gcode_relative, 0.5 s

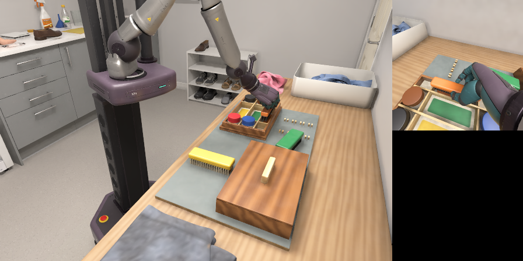R 391 457 896, -20 48 -85, 92 39 0, 14, tips 14 27 124, 15 67 125, 7 45 63, -10 43 56, -22 42 50. Base. Camera 963 -409 1359, -66 55 -51, 64 77 0

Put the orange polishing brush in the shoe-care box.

G91 G1 X0.3 Y0.1 Z-24.3 A-0.1 B-0.3 C-0.1 S0.0
